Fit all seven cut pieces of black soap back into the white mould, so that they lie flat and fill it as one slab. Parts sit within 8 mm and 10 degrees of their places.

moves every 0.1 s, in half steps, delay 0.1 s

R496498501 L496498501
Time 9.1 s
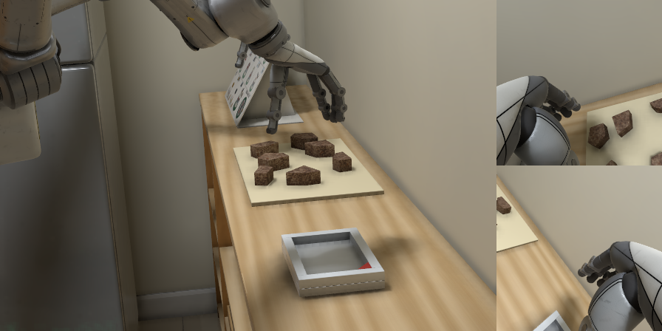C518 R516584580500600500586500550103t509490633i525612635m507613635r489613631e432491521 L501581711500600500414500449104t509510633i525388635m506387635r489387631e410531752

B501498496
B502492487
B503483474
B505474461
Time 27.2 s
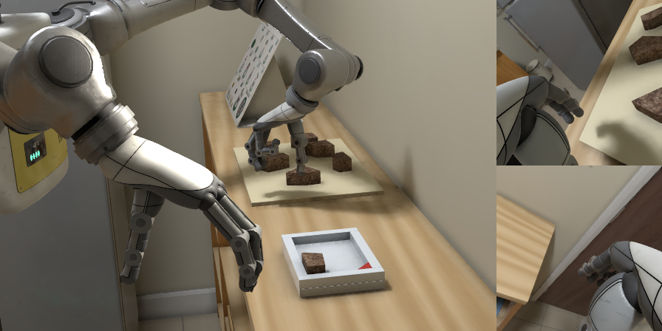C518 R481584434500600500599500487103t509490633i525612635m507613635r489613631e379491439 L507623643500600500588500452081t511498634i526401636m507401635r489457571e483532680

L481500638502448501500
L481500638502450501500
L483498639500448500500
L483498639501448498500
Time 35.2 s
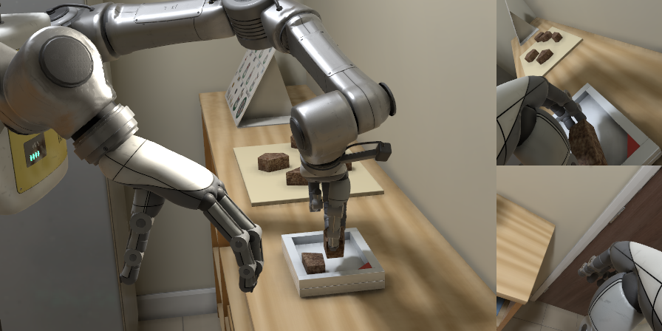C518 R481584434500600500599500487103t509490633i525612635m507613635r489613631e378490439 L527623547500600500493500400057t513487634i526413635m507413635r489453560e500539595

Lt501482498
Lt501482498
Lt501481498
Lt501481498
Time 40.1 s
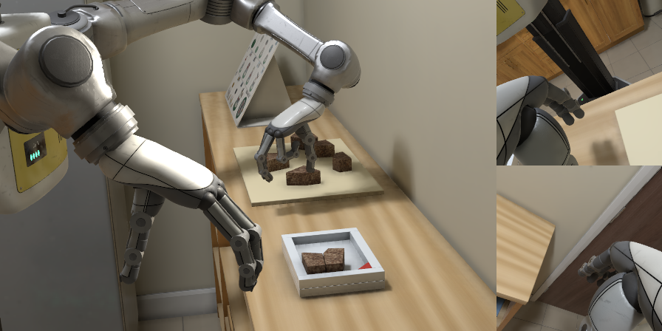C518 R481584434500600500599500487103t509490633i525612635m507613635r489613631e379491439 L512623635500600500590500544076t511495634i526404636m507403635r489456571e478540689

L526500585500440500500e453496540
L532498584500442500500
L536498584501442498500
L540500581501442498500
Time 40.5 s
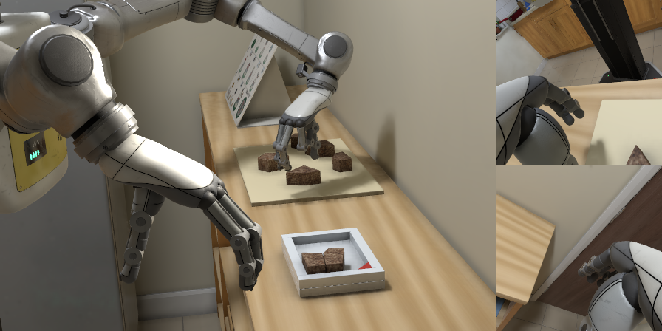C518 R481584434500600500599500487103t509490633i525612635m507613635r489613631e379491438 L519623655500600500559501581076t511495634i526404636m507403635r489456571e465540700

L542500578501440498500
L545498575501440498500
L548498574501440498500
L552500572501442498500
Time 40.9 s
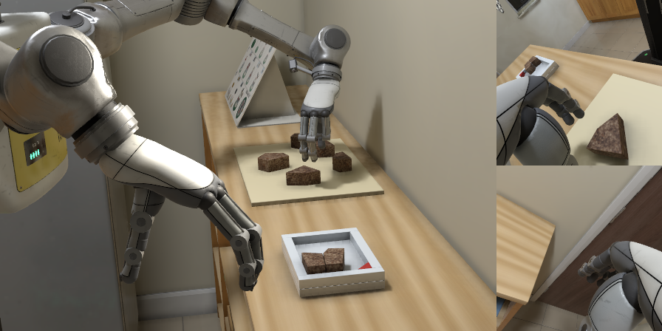C518 R482584435500600500599500487103t509490633i525612635m507613635r489613631e379491438 L528623669500600500524500597076t511495634i526404636m507403635r489456571e461541703

L551502569501444498500
L550504566501444498500
L542506557501452498500
L530510541501464498500
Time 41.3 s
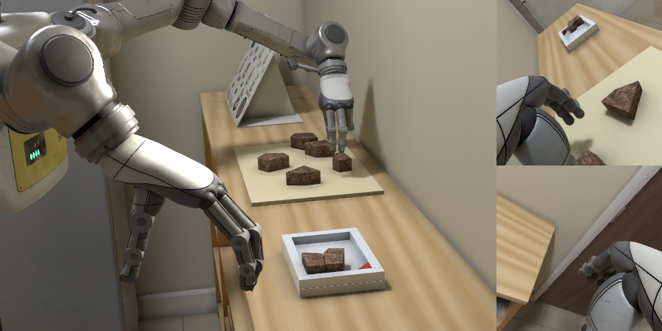C518 R482584435500600500599500487103t509490633i525612635m507613635r489613631e379491438 L540624685499600499480500598076t511495634i526404636m507403635r489456571e459545705

L518508521501476498500
L508504507
hold
hold
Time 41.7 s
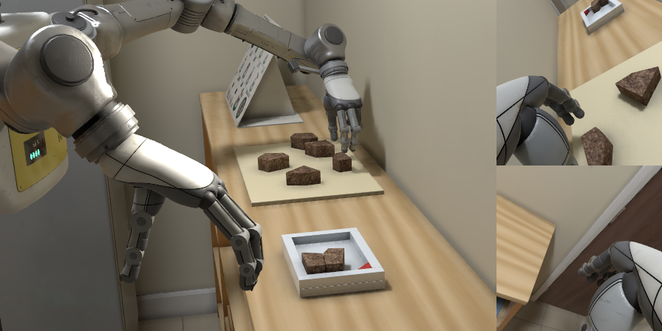C518 R482584435500600500599500487103t509490633i525612635m507613635r489613631e379491438 L542625688500600499469500595076t511495634i526404636m507403635r489456571e459546705

hold
hold
hold
L498498495
hold
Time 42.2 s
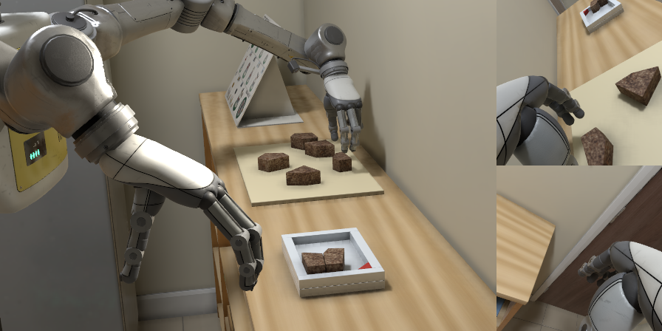C518 R482584435500600500599500487103t509490633i525612635m507613635r489613631e379491438 L543625688500600500469500595076t511495634i526404636m507403635r489456571e459546705

hold
hold
L496510498t500497500i500502500m500503500
L496524498t501495500i500504500m500505500
L496534498m500505500e513514493
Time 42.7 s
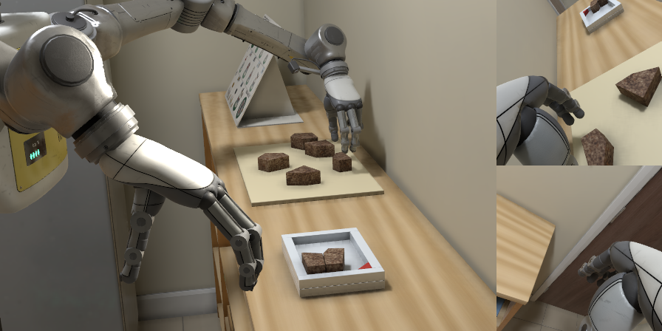C518 R481584434500600500599500487103t509490633i525612635m507613635r489613631e379491438 L542626687500600500470500595075t511495634i526404636m507404635r489456571e459546705

L498534499t501496500i500504500m500505500
L498524499t501496500i500504500m500505500
L498512499t501496500i500504500m500505500
Lt501496500i500505500m500505500
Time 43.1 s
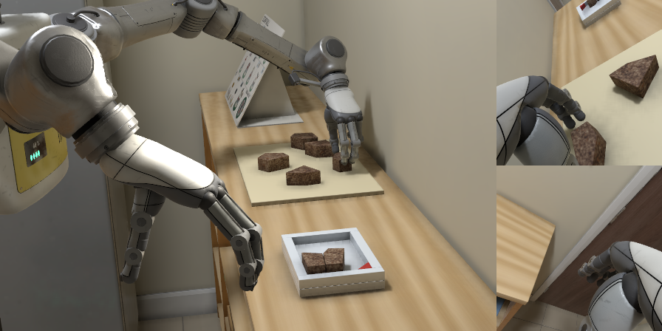C518 R482584435500600500599500487103t509490633i525612635m507613635r489613631e379491439 L543633687500600500470500595063t512489634i526409636m507411635r489456571e461549704

Lt501496500i500505500m500505500
Lt501496500i500505500m500505500
Lt500501500i500505500m500501500
Li500506500
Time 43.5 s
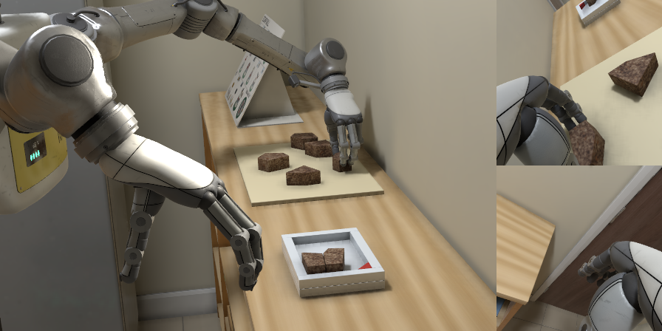C518 R481584435500600500599500487103t509490633i525612635m507613635r489613631e379491439 L542634687500600500470500595054t513486634i526415636m507416636r489456571e461549704

Lt500495500i499501500m500503499
Lt501487499i499503499m500506498r500500498
Lt502480498i499506499m500508498r500500497
Lt501481497i499508498m500508498r500500497
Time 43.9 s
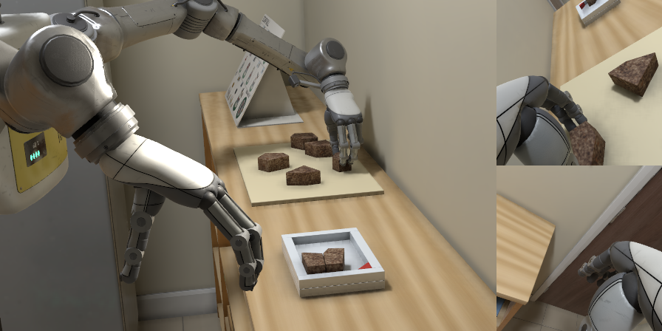C518 R482584435500600500599500487103t509490633i525612635m507613635r489613631e379491439 L543634687500600500470500595053t513485634i526417636m507417635r489456571e461549704

Lt501481497i499509499m500510498r500500497
Lt501482497r500500497
Lt501482497r500500497
L496492498t501482498r500499497
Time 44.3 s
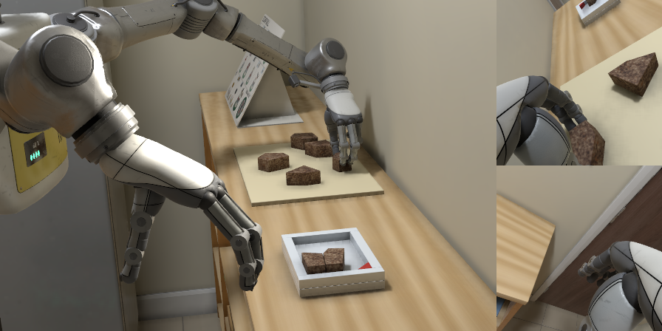C518 R482584435500600500599500487103t509490633i525612635m507613635r489613631e379491439 L543634687500600500470500595051t513484634i526417635m507417635r489456566e461549704

L496470498t501482498r500499497
L494446494503504499500t501482498r500499497
L477438476503522499500t501481497r500499497
L454444454500542500500t501481497
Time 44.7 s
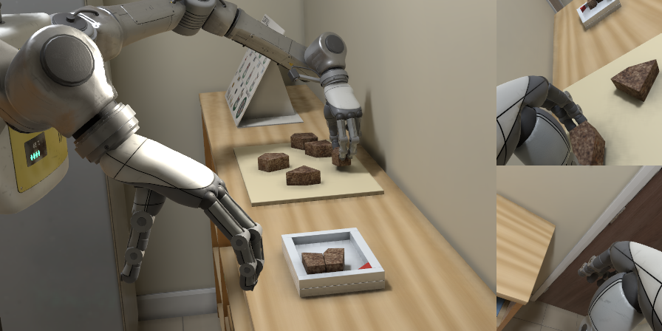C518 R482584435500600500599500487103t509490633i525612635m507613635r489613631e379491439 L542629687500600500470500596051t513484634i526418636m507417635r489455562e459546705

L441462438499554502500t501481497r500499499
L436478430499560502500t501481497
L431490426499562502500t501481497
L431494426499562502500t501481497
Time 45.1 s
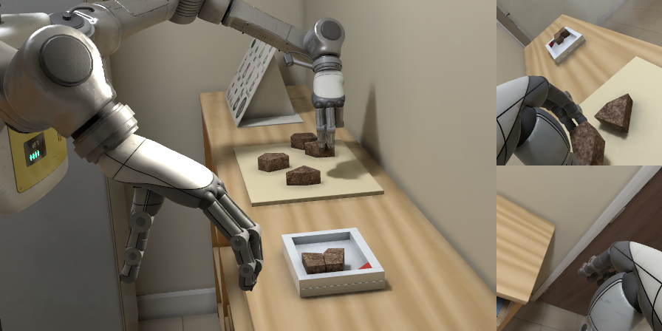C518 R481584434500600500599500487103t509490633i525612635m507613635r489613631e379491439 L531621676501600501505499600051t513484634i526418636m507417635r489454560e457540706

L432498424499560502500t501481497
L434498420499560502500t501481497e525490484
L438498418499562502500t501481497
L444496415501562503500t501481497
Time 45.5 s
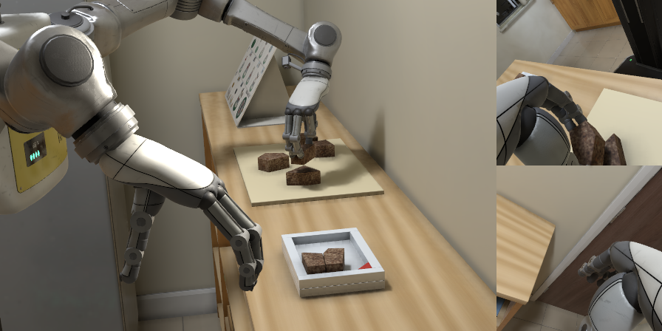C518 R481584435500600500599500487103t509490633i525612635m507613635r489613631e379491438 L516620658501600501551499586051t513484634i526418636m507417635r489454560e459537704

L451498411501560503500t501481497i500508499
L454498409498560504500t500481497
L461498405498562504500t500481497
L468498405499562502500t500481497
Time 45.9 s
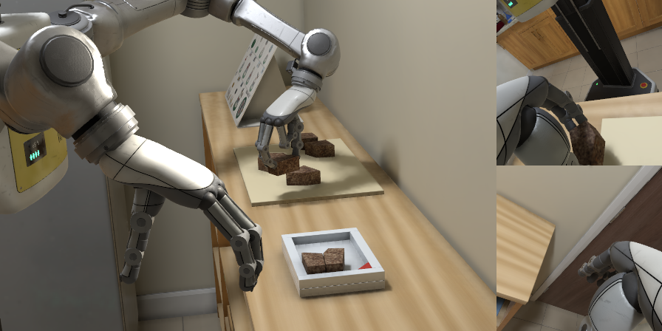C518 R482584434500600500599500487103t509490633i525612635m507613635r489613631e379491438 L507620643501600501580499560051t513484634i526418636m507417635r489454560e466537699

L474498401500560500500t500481497e575500430
L479498402499560502500t501481497
L483498402501560503500t501481497
L489498403499560502500t501481497
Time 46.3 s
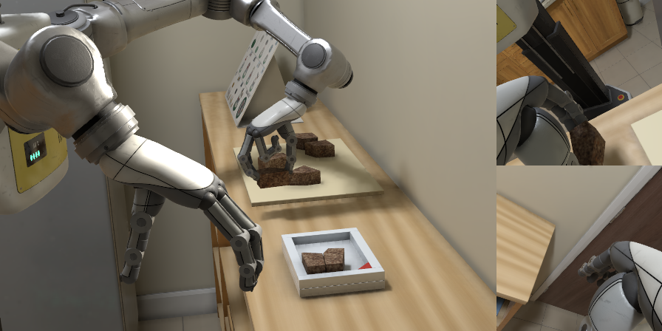C518 R482584434500600500599500487103t509490633i525612635m507613635r489613631e379491439 L501620620500600501599500515051t513484634i526418636m507417635r489454560e485538680

L495498401500560500500t501481497
L499498402500558500500t501481497
L506498403500558500500t501481497e558500374
L512498404498560499500t501481497e548498371
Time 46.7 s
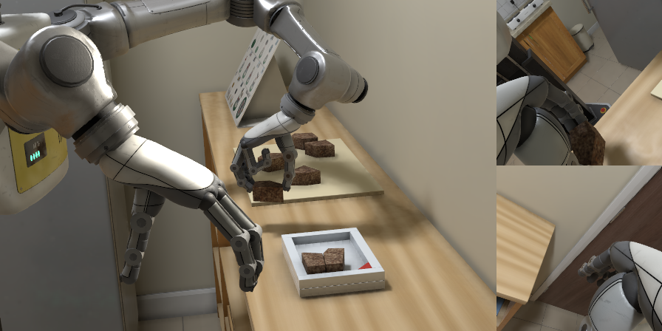C518 R482584434500600500599500487103t509490633i525612635m507613635r489613631e379490439 L501620599500600501596501472051t513484634i526418636m507417635r489454560e498539657

L520498406498560499500t501481497e538504373
L528500408500560500500t501481497
L537498413500560500500t501481497
L546498416498560499500t501481497
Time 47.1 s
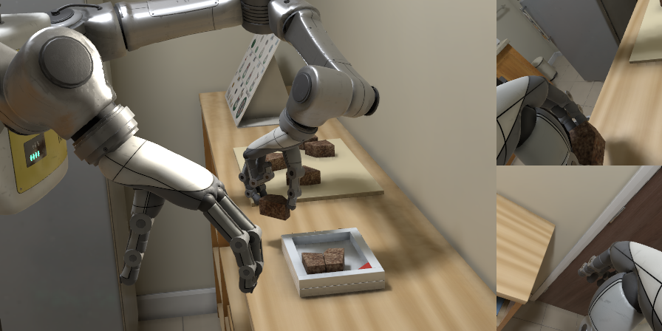C518 R481584434500600500599500487103t509490633i525612635m507613635r489613631e379490439 L505620582499600501579501438051t513484634i526418636m507417635r489454560e503540637

L554498422499558497500t501481497e500486384
L562498429499558497500t501481497e491474383
L566498434499560497500t501481497
L571498437499560497500t501481497
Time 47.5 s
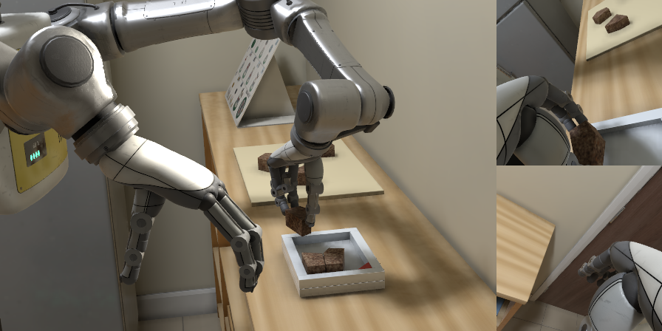C518 R482584434500600500599500487103t509490633i525612635m507613635r489613631e379490439 L516620564499600501546501411051t513484634i526418636m507417635r489454560e503538613

L571500441499558497500t501481497
L566502447497554496500t501481497
L550508459497544496500t501481497
L535508474499530497500t501481497
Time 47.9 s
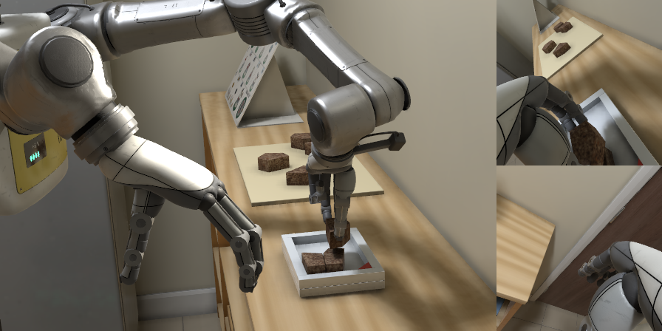C518 R482584434500600500599500487103t509490633i525612635m507613635r489613631e379490439 L530621551499600501506501400051t513484634i526418636m507417635r489454560e500538596

L517506489499516497500t501481497
L507500499t501481497
Lt501481497
Lt501481497
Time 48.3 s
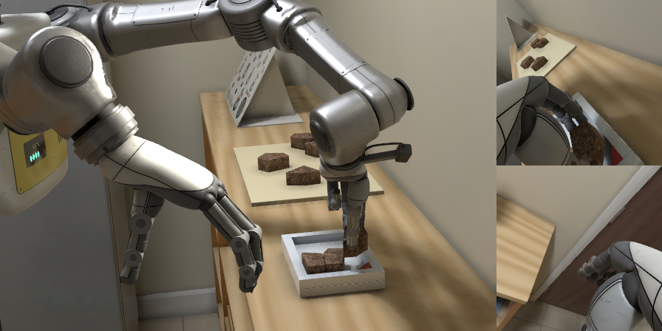C518 R482584434500600500599500487103t509490633i525612635m507613635r489613631e379490439 L534623547500600501491501400051t513484634i526418636m507417635r489454560e499539591

L498498504t501481497
Lt501481497
L497498505t501481497
L498498508t501481497
Lt501481497
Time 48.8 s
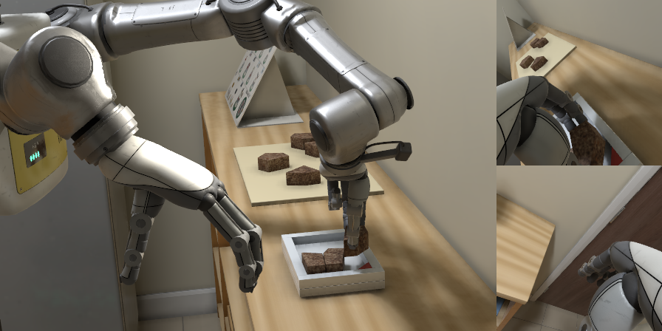C518 R481584434500600500599500487103t509490633i525612635m507613635r489613631e379490439 L535622547500600501492501400051t513484634i526418636m507417635r489454560e499539592

Lt501481497
Lt501481497
Lt501481497
L497500501t501481497
L497502501497498501500t501481497
L497506501t501481497
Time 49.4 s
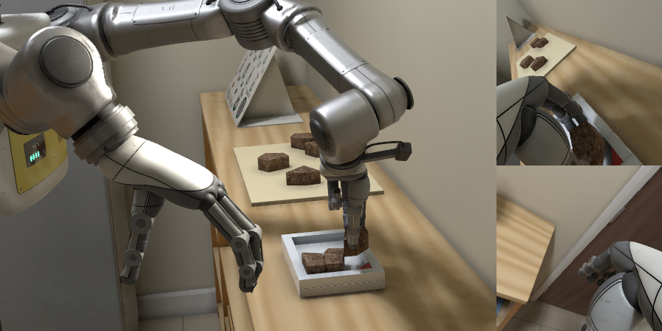C518 R481584434500600500599500487103t509490633i525612635m507613635r489613631e379490439 L535623547500600500492500400051t513484634i526418636m507417635r489454560e499539592

L498512504t501481497
L496518503t501481497
L495518502t501481497
L495518502t501481497
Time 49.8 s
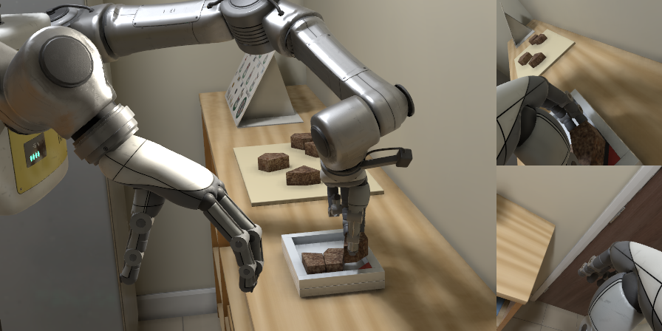C518 R482584434500600500599500487103t509490633i525612635m507613635r489613631e379490439 L534626547500600500493500400051t513484634i526418636m507417635r489454560e499541592

L496520503t501481497
L499524502t501481497
L499522502t501481497
L497516501t501481497
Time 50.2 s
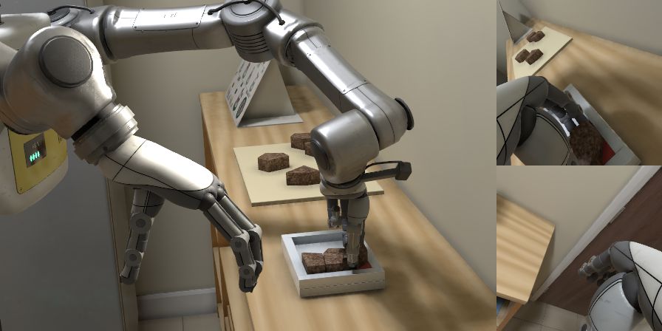C518 R481584434500600500599500487103t509490633i525612635m507613635r489613631e379490439 L534631547500600500493500400051t513484634i526418636m507417635r489454560e499544591

Lt501481497
L497500501t501482497
Lt501482497
Lt502482497
Lt501489499i499505499m499506499
Lt500498500i500501500m500501500
Lt500501500i500499500m500499500
hold
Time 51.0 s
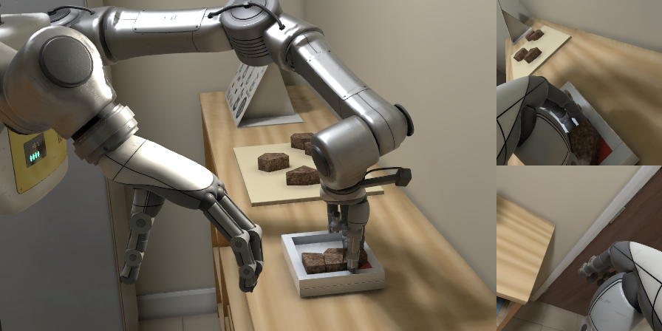C518 R481584434500600500599500487103t509490633i525612635m507613635r489613631e379490439 L534632547500600500493500400054t513486634i526416636m507415636r489454560e499546591

Lt500501500i500499500
L498498504t500501500m500499500
L497488505t499504500i500496500m500496500
L498464512t499507500i500492500m500492500r500502504
L496450532t499508500i499490500m500490500r500501506
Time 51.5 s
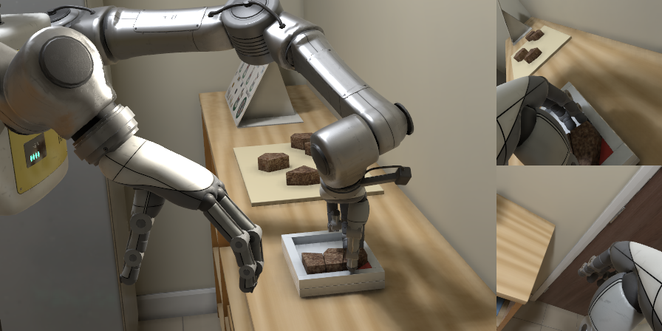C518 R482584434500600500599500487103t509490633i525612635m507613635r489613631e379490439 L534631547500600500493500400060t512488634i526413636m507412636r489454560e499545591

L494458577i499492500r500501506
L492472614r500501506
L490486634r500501505
L490494638
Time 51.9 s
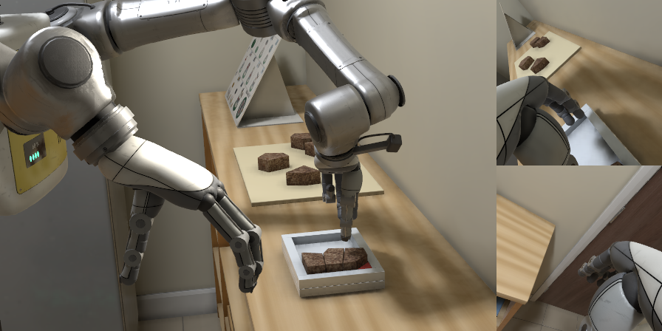C518 R482584434500600500599500487103t509490633i525612635m507613635r489613631e379490439 L533623567500600499492499400075t511495634i525403636m507404635r489456570e503534612

L490498638e498468608
L490498638t500499500e491474607
L490498638502498501500e484478608
L490500638
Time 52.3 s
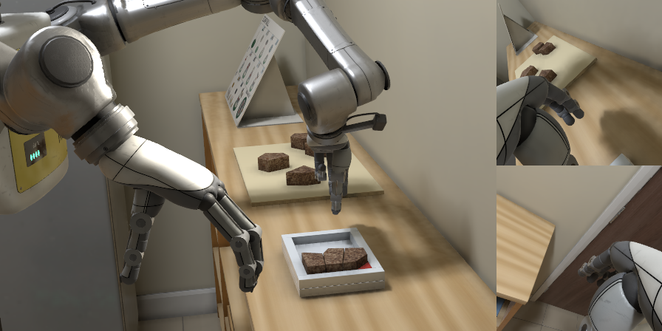C518 R481584434500600500599500487103t509490633i525612635m507613635r489613631e379490439 L532623595500600499493499400075t511495634i525403636m507404635r489456571e501527636

L491500641
L490498638
L490498638
L489498636502498501500
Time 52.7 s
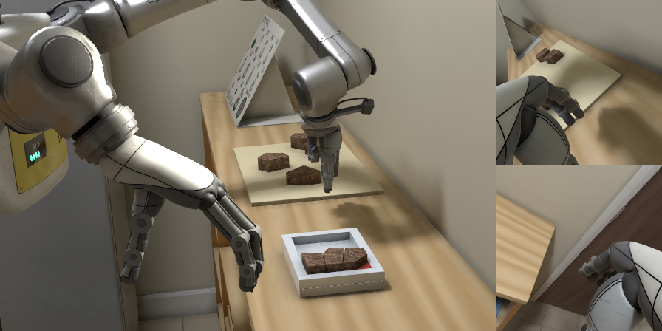C518 R482584434500600500599500487103t509490633i525612635m507613635r489613631e379490439 L531623620500600499493499400075t511495634i525403636m507404635r489456571e496525654

L489500636e451490589
L489500636e445488584
L489498636
L491498637
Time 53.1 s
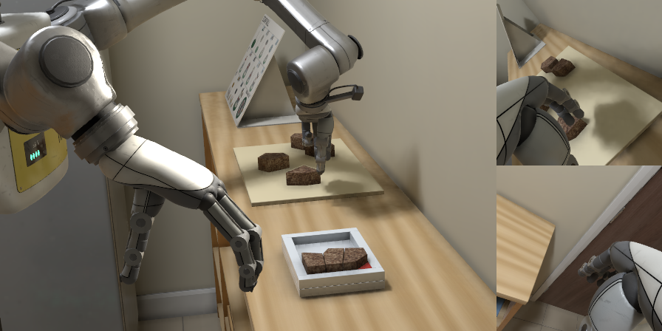C518 R481584434500600500599500487103t509490633i525612635m507613635r489613631e379490439 L529623649500600499494499400075t511495634i525403636m507404635r489456571e485522674

L491498637
L489498636
L490498634501498498500e440502556
L490498634e438510555
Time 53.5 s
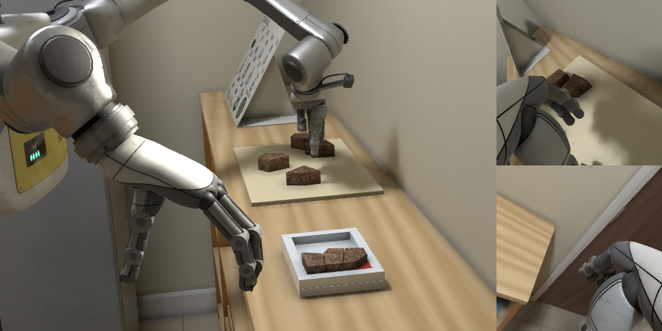C518 R481584434500600500599500487103t509490633i525612635m507613635r489613631e379490439 L528623681500600499494499400075t511495634i525403636m507404635r489456571e467522693

L490498634e436520554
L489498636
L489498636
L489498631
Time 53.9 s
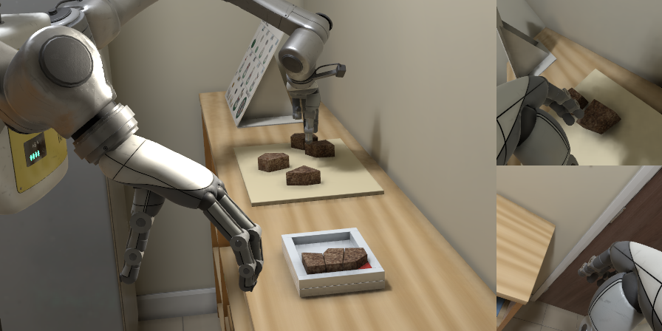C518 R481584434500600500599500487103t509490633i525612635m507613635r489613631e379491439 L526623705500600499495499400075t511495634i525403636m507404635r489456571e457525702

L491500625501498498500
L492504610
L494508581
L497510551
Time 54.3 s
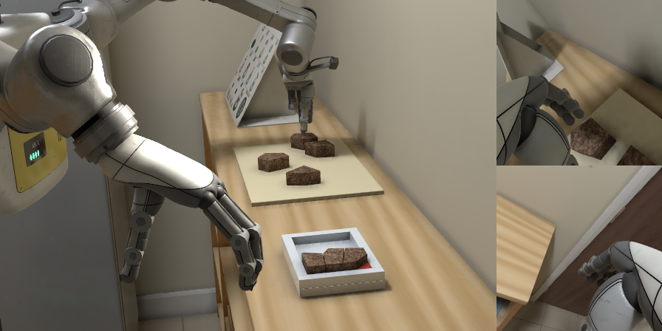C518 R481584435500600500599500487103t509490633i525612635m507613635r489613631e379491439 L525624730500600499495499400075t511494634i525403636m507404635r489456571e449528707

hold
L499500502
hold
hold
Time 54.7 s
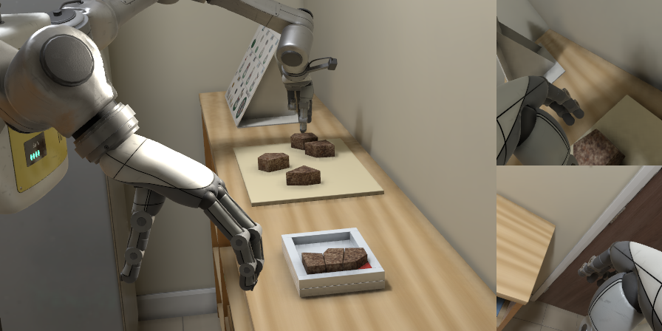C518 R482584435500600500599500487103t509490633i525612635m507613635r489613631e379491439 L525626735500600500495500400075t511494634i525403636m507404635r489456571e449529707

L498498499
hold
L499498497
L500498496
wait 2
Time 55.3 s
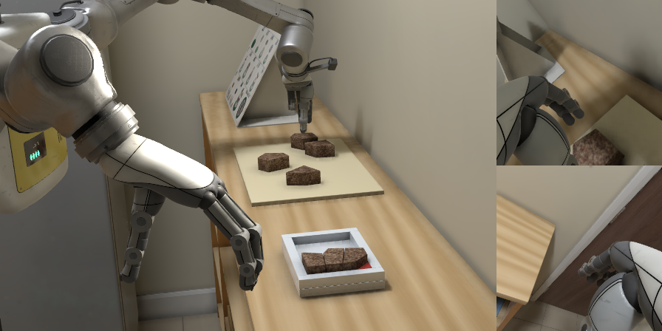C518 R482584435500600500599500487103t509490633i525612635m507613635r489613631e379491439 L525626734500600500495500400075t511494634i525403636m507404635r489456571e449529707

L496496498
L496498498m500501500
L496508498t501496500i500503500m500505500
L496520498i500504500
L498528499502500501500t501496500m500505500e524506490
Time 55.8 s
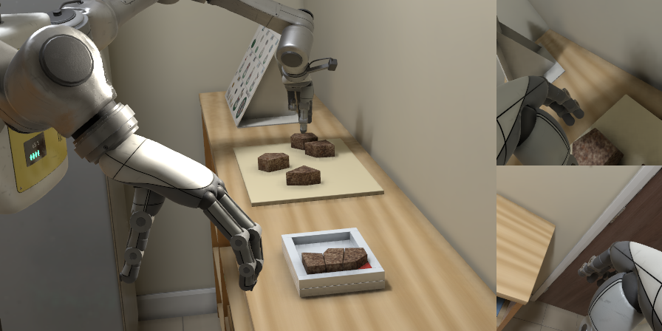C518 R481584435500600500599500487103t509490633i525612635m507613635r489613631e379491439 L525626734500600500495500400073t511494634i525404636m507405636r489456571e449530707

L498532499t501496500i500504500m500505500
L499524497500500500500t501496500i500504500m500505500
L497514501t501496500i500504500m500505500
Lt501496500i500504500m500505500
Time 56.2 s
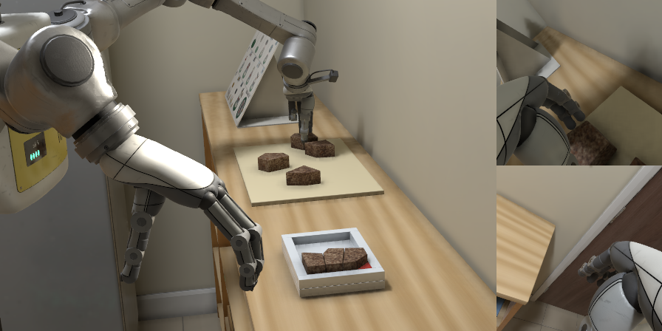C518 R482584434500600500599500487103t509490633i525612635m507613635r489613631e379491438 L525633734499600500496500400061t512488634i525409636m507412636r489456571e453531706

Lt501496500i500505500m500505500
Lt500501500i500505500m500501500
Lt500501500i500505500
Li500506500
